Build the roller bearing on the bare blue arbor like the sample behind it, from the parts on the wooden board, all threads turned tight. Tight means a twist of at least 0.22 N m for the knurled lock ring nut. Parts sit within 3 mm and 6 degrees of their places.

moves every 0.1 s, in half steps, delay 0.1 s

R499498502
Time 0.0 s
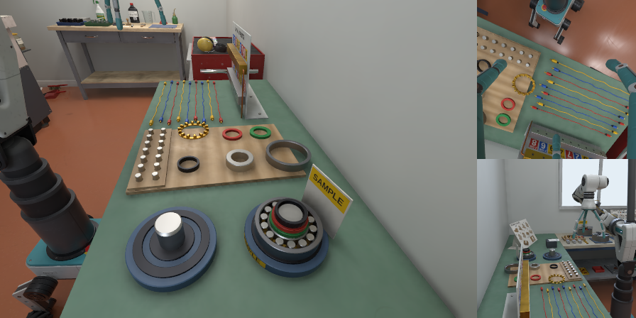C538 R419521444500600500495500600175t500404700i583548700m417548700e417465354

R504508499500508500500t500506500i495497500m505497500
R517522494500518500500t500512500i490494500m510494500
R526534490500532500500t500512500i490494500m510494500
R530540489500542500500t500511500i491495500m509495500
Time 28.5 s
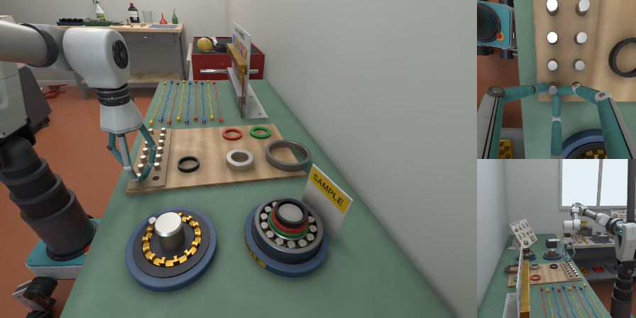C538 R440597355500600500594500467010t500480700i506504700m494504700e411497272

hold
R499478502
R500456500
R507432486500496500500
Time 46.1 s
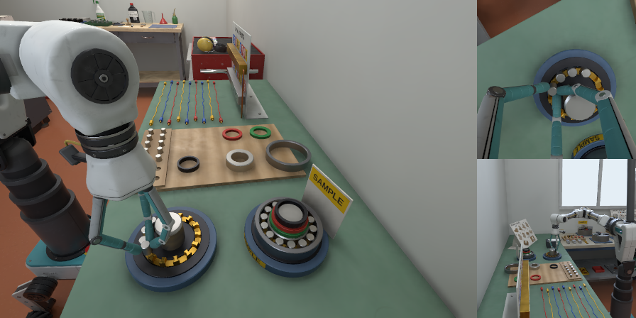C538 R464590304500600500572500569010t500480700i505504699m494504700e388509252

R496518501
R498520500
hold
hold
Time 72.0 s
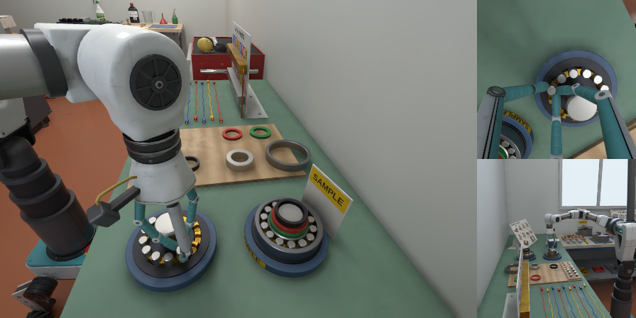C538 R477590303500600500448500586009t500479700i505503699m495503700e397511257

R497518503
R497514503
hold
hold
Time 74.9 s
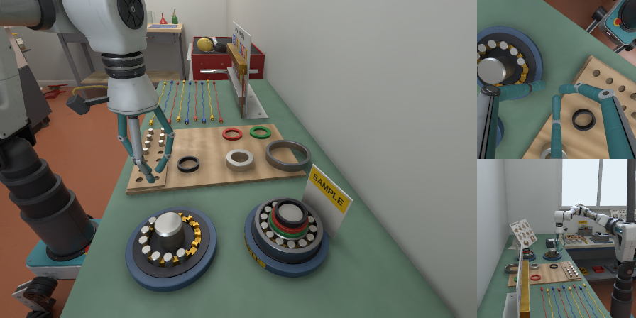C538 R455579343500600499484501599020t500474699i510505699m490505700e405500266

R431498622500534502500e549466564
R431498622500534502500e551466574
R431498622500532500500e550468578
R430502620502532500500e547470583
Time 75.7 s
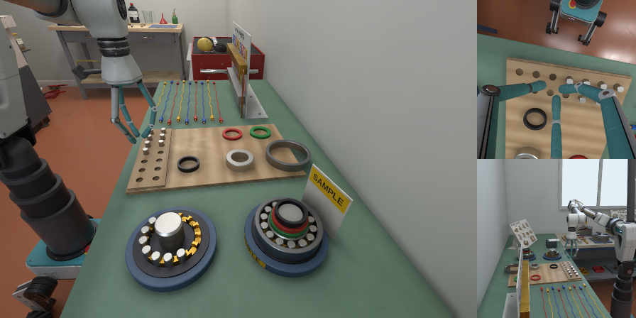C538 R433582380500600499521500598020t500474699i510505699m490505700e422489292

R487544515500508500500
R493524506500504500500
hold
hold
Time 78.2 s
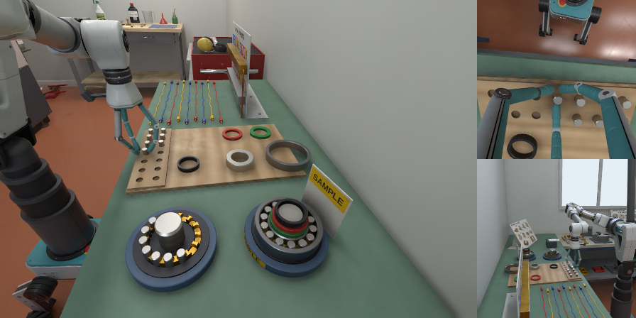C538 R429597384500600500528500596020t500489699i510505699m476513700e427497297

R503498503m503499499
R508500506
R508500506m501499500
R505498505m499500500
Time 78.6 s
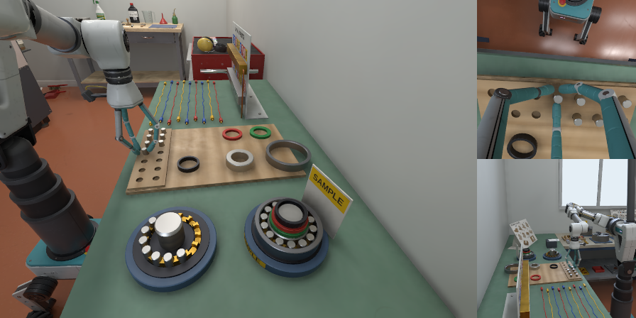C538 R429597384500600500528500596018t500489699i510505699m479513699e427497297

hold
Rm498501500
hold
hold
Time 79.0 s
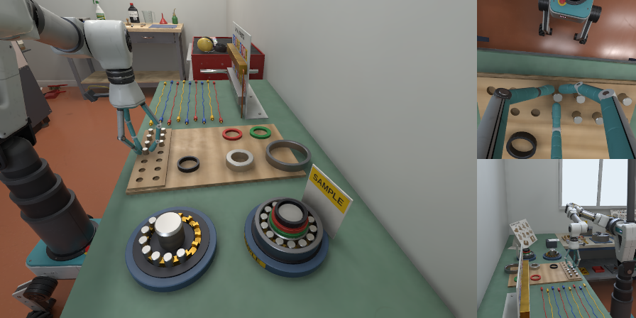C538 R430597385500600500528500596019t500489699i510505699m477513699e428497298

Rt500504500i496498500m505497500
hold
hold
hold
Ri498499500m504498501
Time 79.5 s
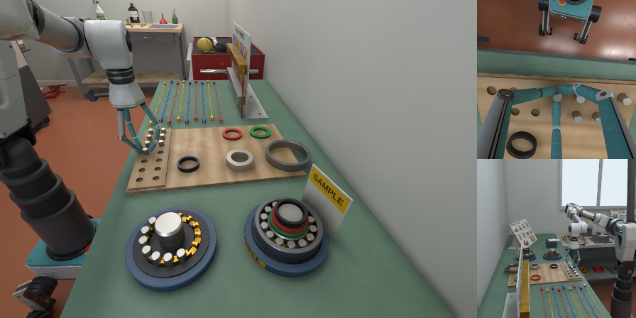C538 R430597385500600500528500596012t500493699i507504699m481511699e428497298

Ri496499500m505497501
Ri495498500
Rt500501500i494498500m506497500
Rt500502500i494499498m506498498
Rt500503500i494499497
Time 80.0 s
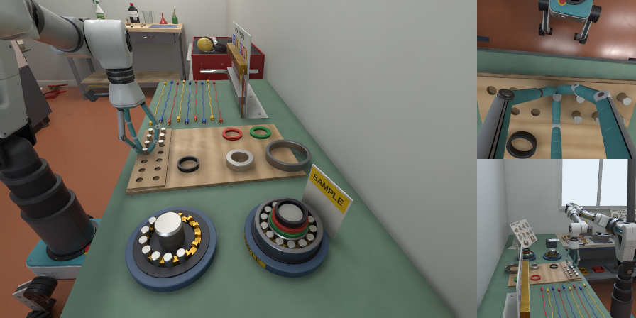C538 R430597385500600500528500596010t500493699i506503701m482510701e428497298

hold
hold
hold
R499480502
R498458500
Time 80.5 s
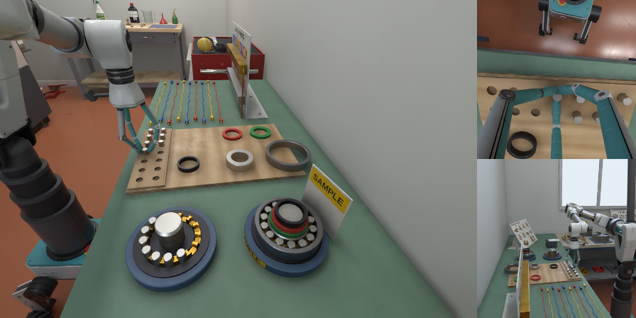C538 R430597385500600500528500596010t500494700i506503700m482510700e428497298

R503428495500504500500e476462479
R510410483500510500500e465454467
R527406458500520500500e454458445
R543414432500526500500e445472427
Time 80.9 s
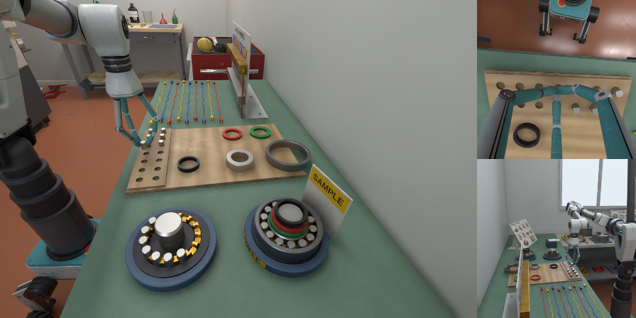C538 R431588384500600500530500595010t500494700i506503700m482511700e425492296

R556436408500530500500e442492415
R565458396500532500500e444510413
R570478388498534500500e447520416
R571490386498534500500e451526425
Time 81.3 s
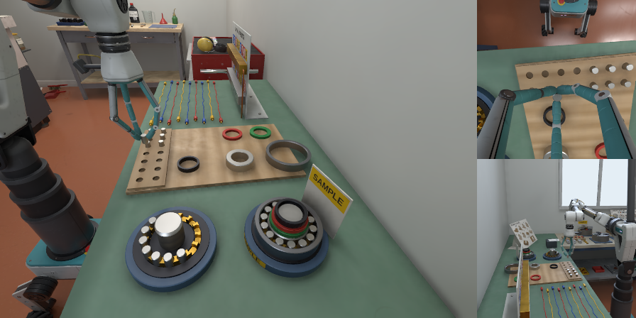C538 R439577371500600501544499590010t500494700i506503700m482511700e416489283

R571494386498532500500e452528429
R571496386498532499500e456530439
R572498388498532499500e460530446
R571498386498532499500e462528452
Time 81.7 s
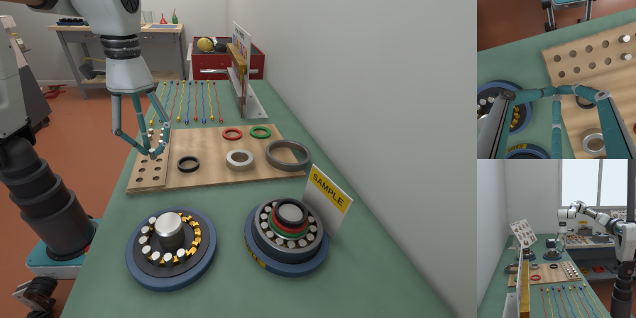C538 R451576352499600501560500580010t500494700i506503700m482511700e408493272

R572498388500532498500e465528457
R571496386500532498500e468526462
R571498386498534499500e475520471
R571500386498532499500e483518479
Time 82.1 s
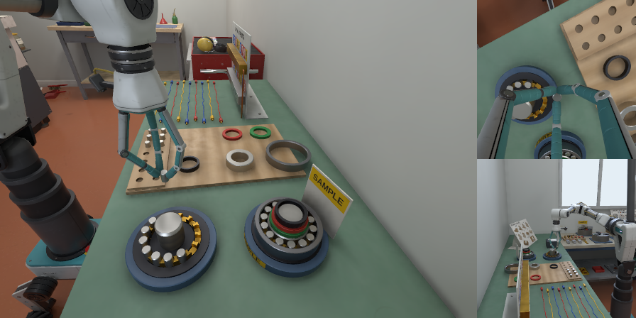C538 R463576333500600501574500568010t500494700i506503700m482511700e402497265

R570510388498532500500
R565522396498532500500
R552546415500528498500
R537566440498520499500
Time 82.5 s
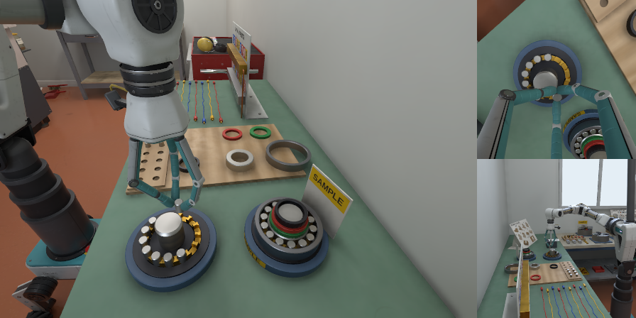C538 R475577315499600501585500553010t500494700i506503700m482511700e400500262

R519566469500512498500
R507554488e506520499
R502532500
hold
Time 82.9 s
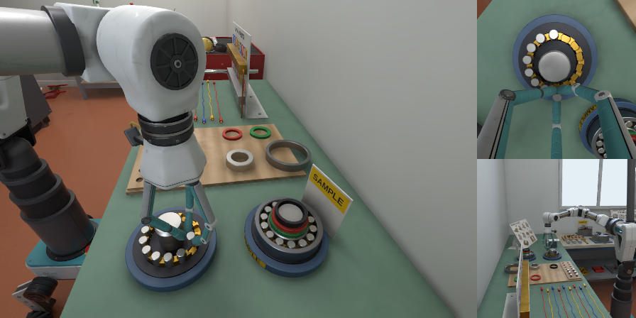C538 R480588307499600501589500545010t500494700i506503700m482511700e401505261

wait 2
R497496503
hold
R496496501
R494498501
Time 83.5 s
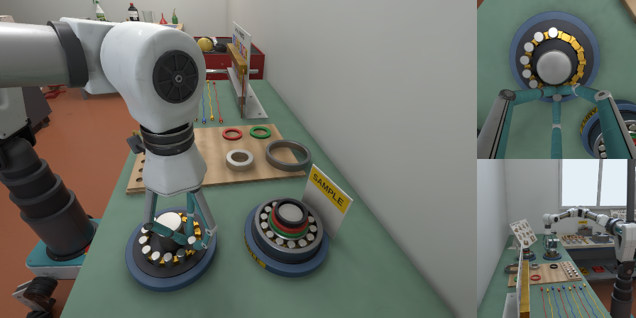C538 R480590307500600500589500545010t500494700i506503700m482511700e401505261

R494502501
R496508501
R496512501
R498518500
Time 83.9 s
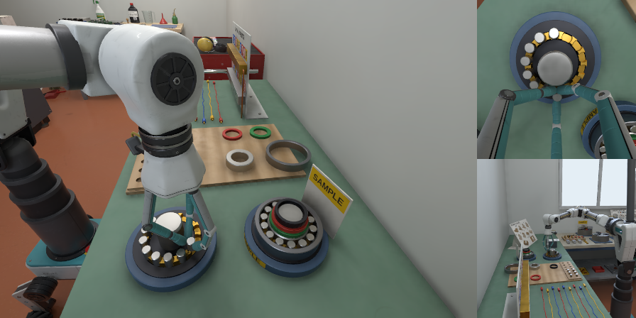C538 R480591307500600500589500545010t500494700i506503700m482511700e401506260

R497516503
hold
hold
hold
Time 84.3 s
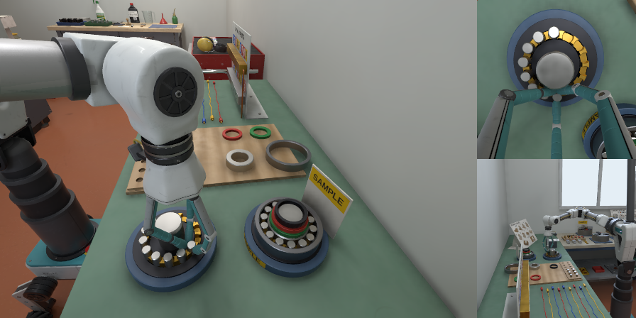C538 R480593307500600500589500545010t500494700i506503700m482511700e401507260

hold
Rt500494500i504502500m493504500
Rt500496499i505503500
Rt500496499i506504500m493504500
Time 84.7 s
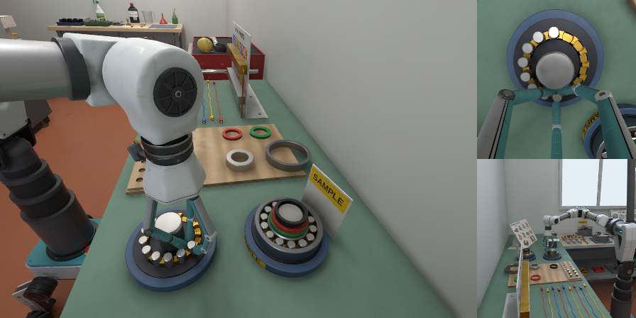C538 R480593307500600500589500545014t500491700i507504700m480512700e401507260

Rt500498500i502501500m498501500
Rt500499501i499500500m501499500
Ri498499500m502499499
Rt500501500
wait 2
R498466500
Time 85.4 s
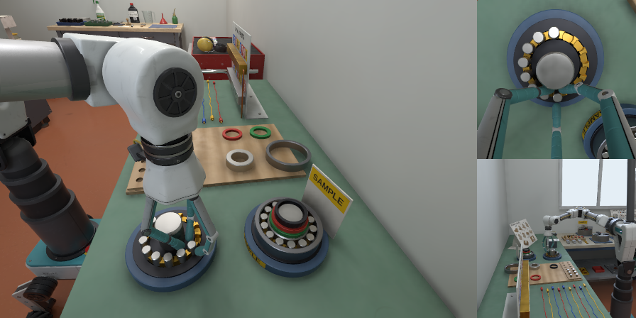C538 R480593307500600500590500545020t500489700i509505700m477513700e401507260

R497434505
R486414528500498500500e495468505
R473418558498496500500e501462512
R458444590498494500500e511468518
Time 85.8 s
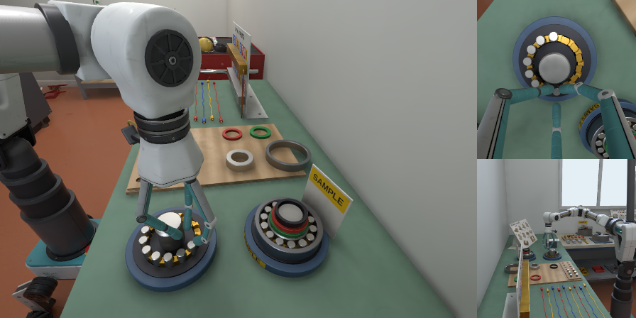C538 R479584308500600501589500545019t500489700i509505700m477514700e400505260

R449468613498492500500e518474522
R444488625500492500500e525478529
R441494630500492500500
R439498630502492500500
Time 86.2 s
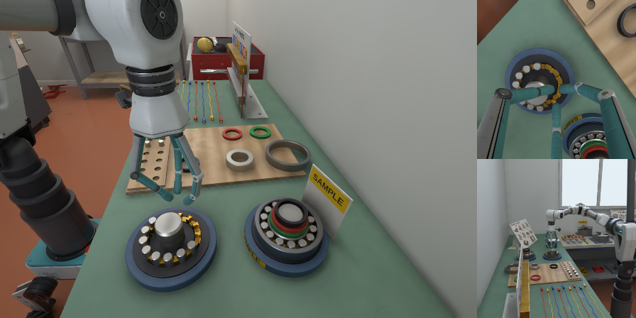C538 R471579326500600500587500549019t500489700i509505700m477514700e403499264

R439498630500492502500
R441498630502490501500e541478550
R441498630500490502500e543472558
R441498630502490500500
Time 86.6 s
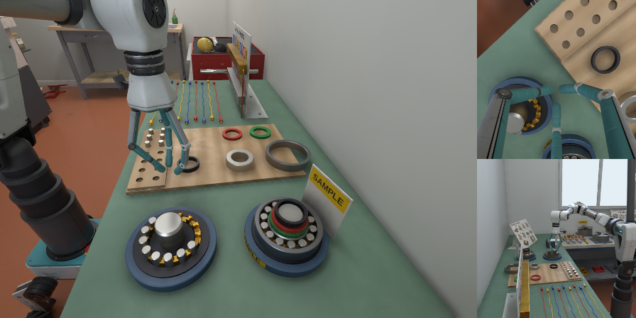C538 R462579347500600499585500553019t500489700i509505700m477514700e409495271

R439498630502492500500
R439498630502492500500
R439498630500492500500e547478583
R441500630500490500500e546480590
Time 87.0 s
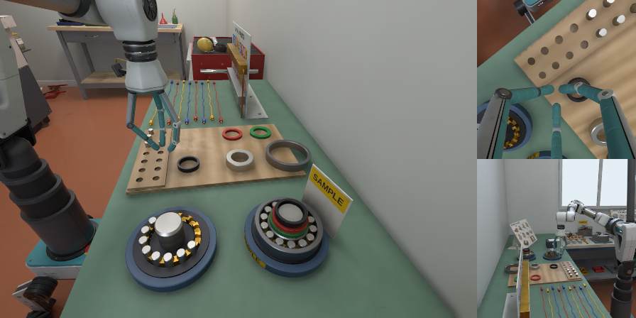C538 R452579368500600500582500557019t500489700i509505700m477514700e416491283

R441506630500490502500e544478598
R444524625502490501500
R447546614502492501500
R459568586502494500500
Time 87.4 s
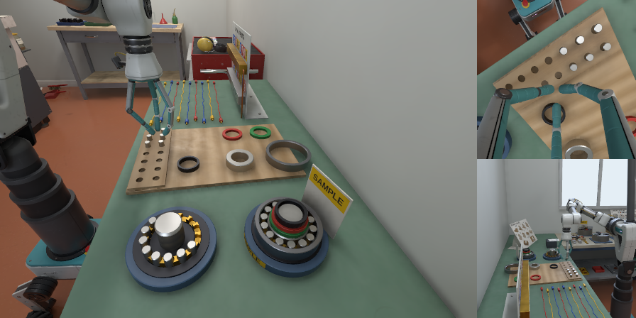C538 R443581388500600499579500561019t500489700i509505700m477514700e424487300

R471582558502494500500
R484576529
R491562513
R497536503
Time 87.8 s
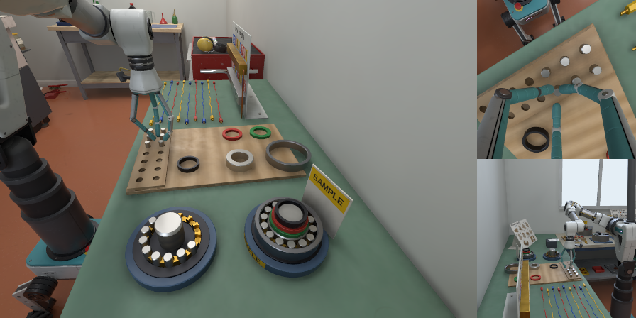C538 R439594398500600500577500564019t500489700i509505700m477514700e431492311

R497516503500500500500
R499504502
hold
hold
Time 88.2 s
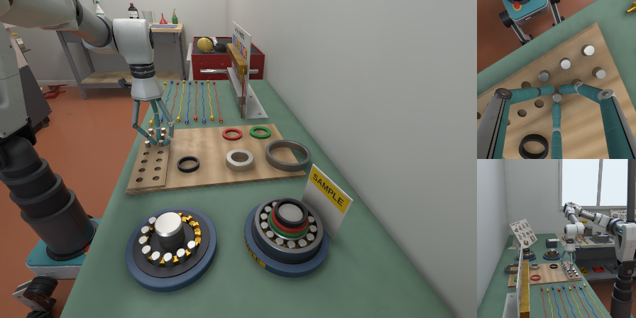C538 R439597398500600500577500564019t500489700i509505700m477514700e432495311

hold
Rt500504500i496498500m506496500
hold
Rt500504500
hold
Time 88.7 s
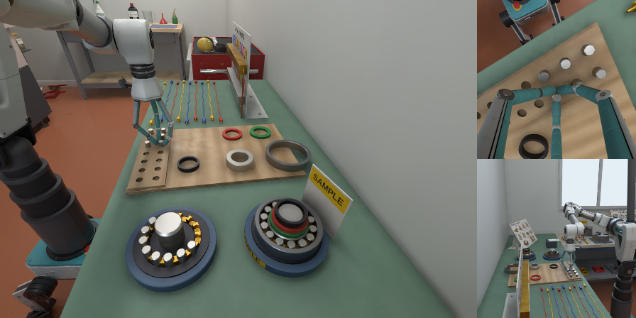C538 R439597398500600500577500564012t500493700i507504700m481511700e432495311

Ri497499499m503499500
Rt500502499i496498498m504498499
Ri495497498m505498499
Ri494497498m506497498
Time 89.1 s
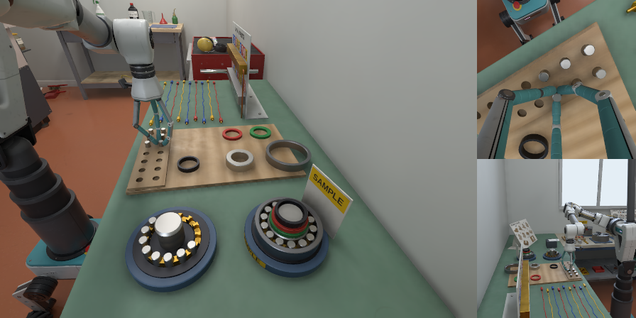C538 R439597398500600500577500564011t500493700i506503700m482510700e432495311

Rt500503499i494497498m507497498
Rm507496497
hold
hold
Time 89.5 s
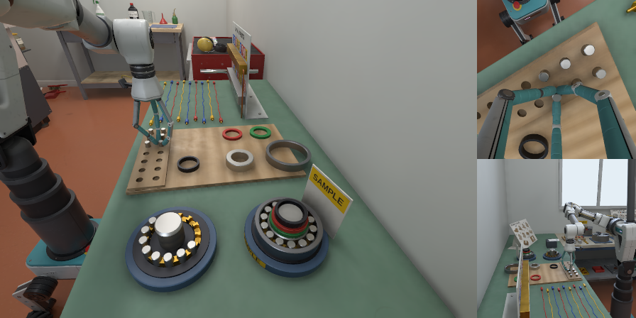C538 R439597398500600500577500564010t500493700i506503700m483510699e432495311

R498478500e493484496
R500456498
R505426486
R515412468500496500500
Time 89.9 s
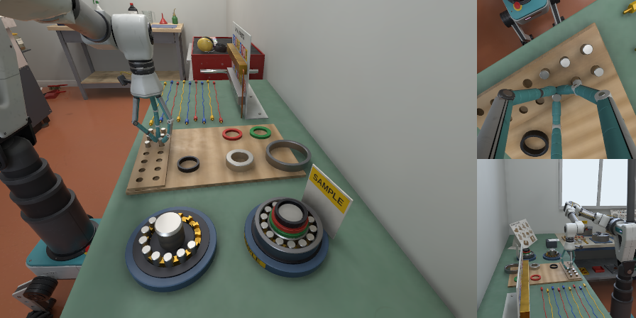C538 R439594397500600500577500564010t500493700i506502700m483510699e431493311

R531418433500494500500
R546438402500492500500e456490404
R557464379498490500500e453506392
R563482369498490500500e454520396
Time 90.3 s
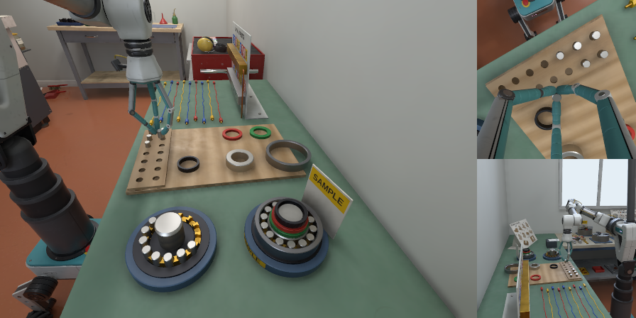C538 R444582386500600501575500566010t500493700i506502700m483510699e426488301

R565492367498490500500e453528398
R565498367498490500500e452532405
R563498368500490500500e450530413
R563498368498490499500
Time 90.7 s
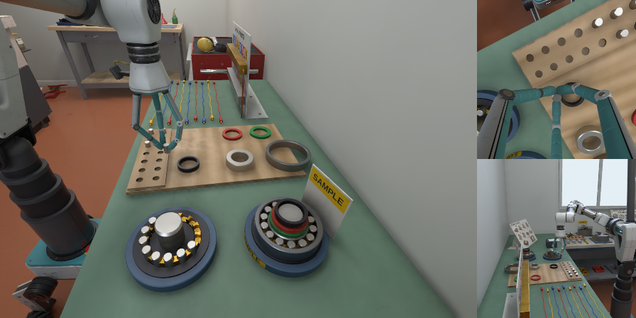C538 R455580365500600501571500571010t500493700i506502700m483510699e418492284

R565498367498490499500
R565498367498490499500
R564498365498490500500e457532442
R564498365500490498500e459526450
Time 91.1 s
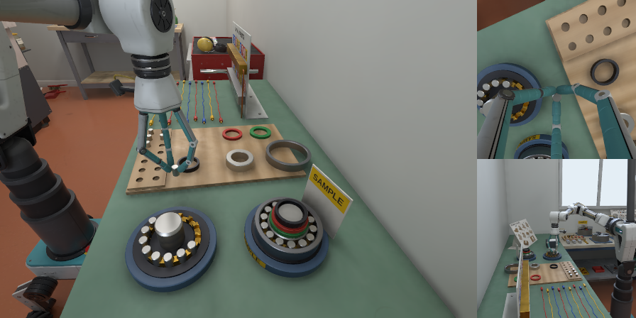C538 R466580343500600501567500575010t500493700i506502700m483510699e410497272

R565498367500490498500
R562502372498490499500
R553520388
R540540412498494500500
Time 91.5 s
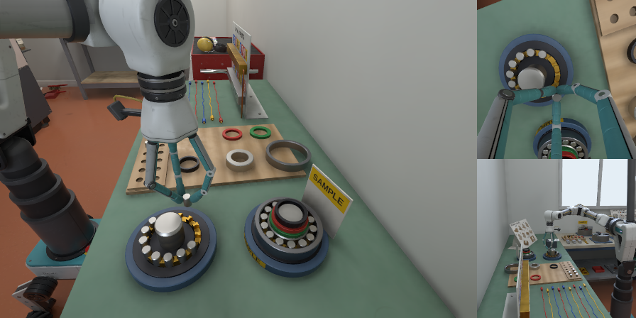C538 R477581321500600501562500578010t500493700i506502700m483510699e404501265

R524550447
R510546475e499518494
R502530493
hold
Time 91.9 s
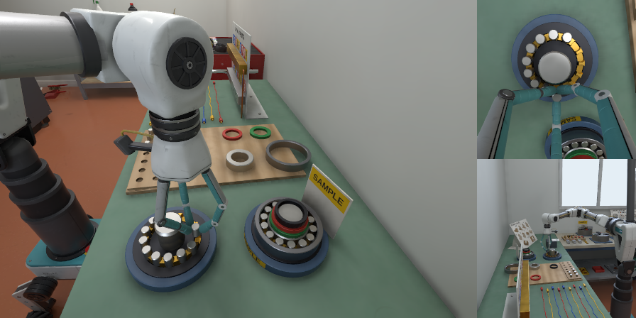C538 R481589311499600500561500579010t500493700i506502700m483510699e404506263

R497502505500500498500
hold
hold
hold
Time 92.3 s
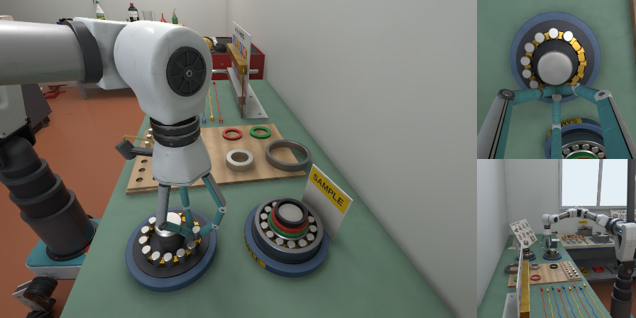C538 R481590311500600500561500579010t500493700i506502700m483510699e404506263

hold
R498504500
R498512500
R498520500
R498520500
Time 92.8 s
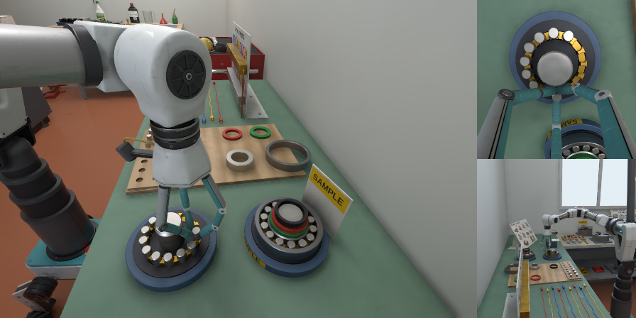C538 R481591311500600500561500579010t500493700i506502700m483510699e404506263

R499514502
hold
hold
hold
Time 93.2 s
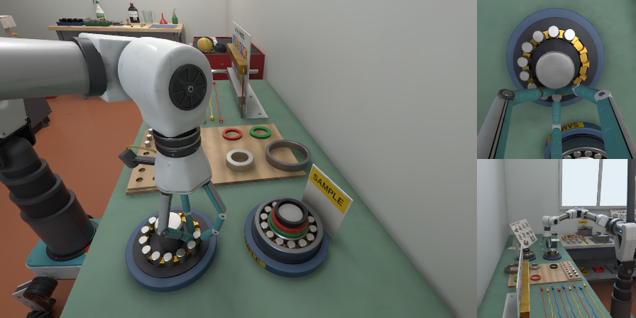C538 R481594311500600500561500579010t500493700i506502700m483510699e404508263

hold
Rt500494500i504502500m493504500
Rt500496499i505503500m494503499
Ri506504500m494503499
Rt500498500i502502500m496502500
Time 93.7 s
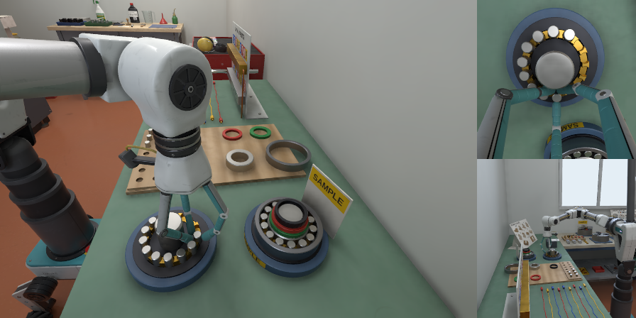C538 R481594311500600500561500579017t500489699i508504699m479512699e404508263

Rt500499501i499500500m499501501
Rt500500501
Rm502499501
hold
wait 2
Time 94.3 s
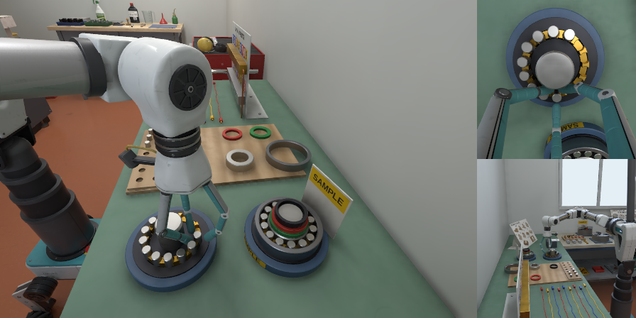C538 R481594311500600500561500579020t500489700i510505699m477513700e404508263

R496466501
R495434505
R484414527500498500500
R466418554500496500500e496464507
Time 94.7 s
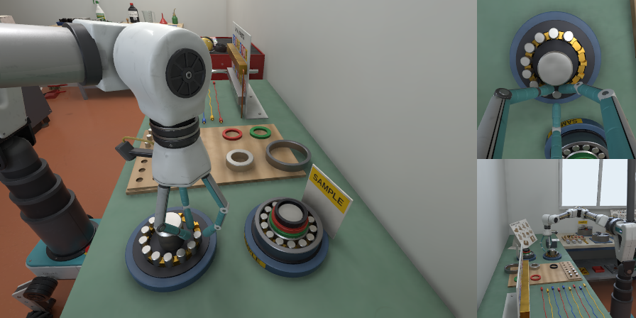C538 R481588311500600500561500579019t500489700i510505699m477513700e404507262

R446444583500494500500
R434468602498492500500
R427488614498492500500
R426496619500492500500e521480526
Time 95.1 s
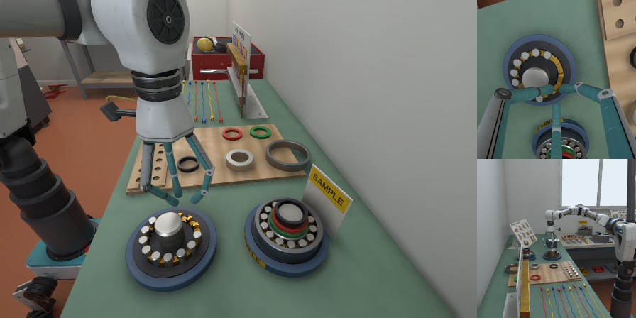C538 R473580324500600500558500581019t500489700i510505699m477513700e403501264

R424496619500492500500
R424496619502492500500
R422498620500490502500
R424498619502492501500
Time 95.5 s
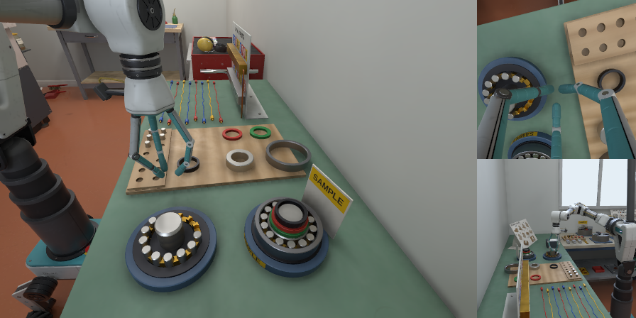C538 R461579343501600499554500584019t500489700i510505699m477513700e407497269

R424498619500490502500e540476556
R424498619500492502500e541476560
R424498619500490500500e541470568
R424498619502492500500e540472573
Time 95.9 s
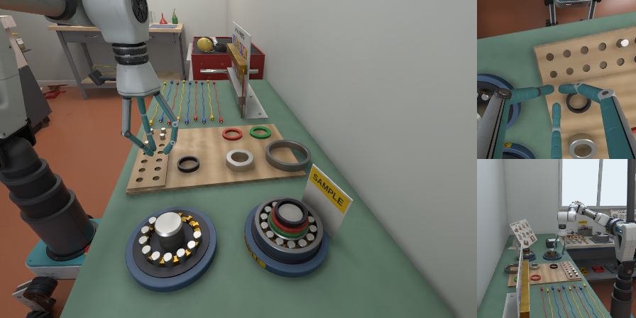C538 R449580362500600499550501587019t500489700i510505699m477513700e414493278

R424502619502492500500
R423506617502492501500
R427524614500492502500
R433542605500490502500
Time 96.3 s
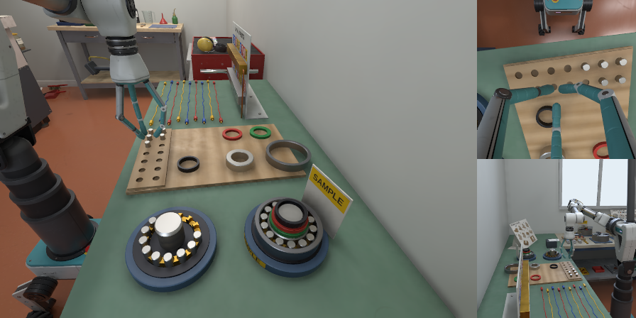C538 R437580382500600500546500589019t500489700i510505699m477513700e421488292

R447566581e542520578
R464578554502494500500
R480574528
R490560511
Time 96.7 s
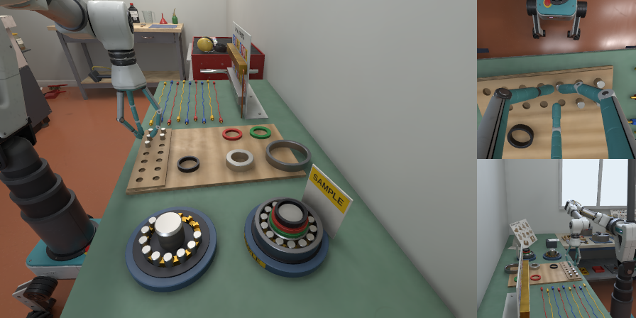C538 R429591394500600499542501591019t500489700i510505699m477513700e429490306

R497536503
hold
hold
hold
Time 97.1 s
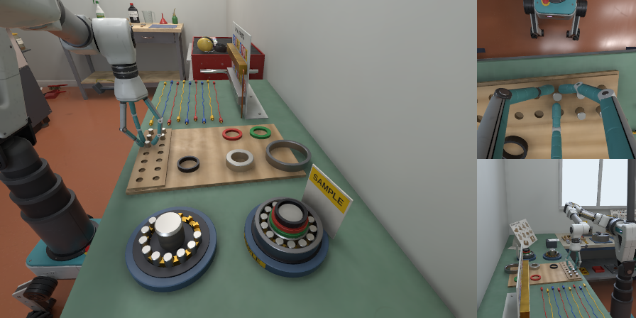C538 R429597395500600500542500591019t500489700i510505699m477513700e431495308

hold
Rt500505500i496498500m506497500
hold
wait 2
Ri497499499m502498499
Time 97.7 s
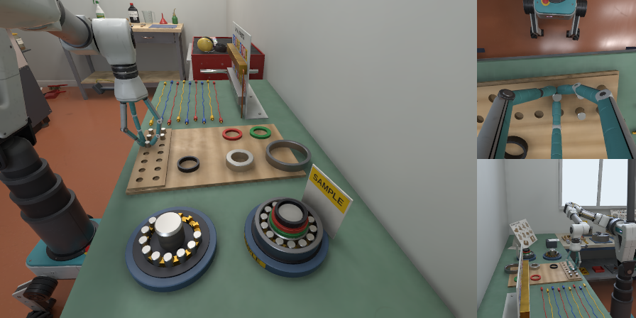C538 R429597395500600500542500591011t500493700i507504700m482511700e431495308

Rt500502499i496499499m503497499
Ri495499499m504497498
Rt500503498i494499499m505496498
Rt500503498m506496498
Ri493498498m507497498
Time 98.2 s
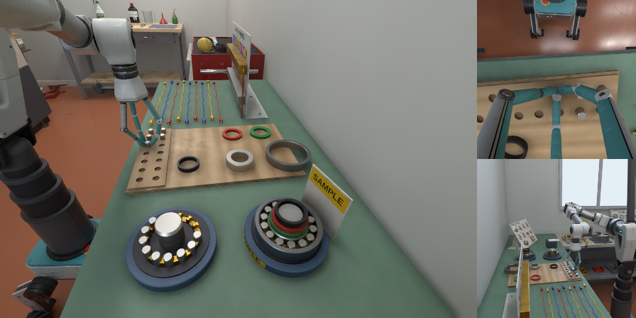C538 R429597395500600500542500591010t500493699i506504700m482510699e431495308

hold
hold
R499478502
R500458500
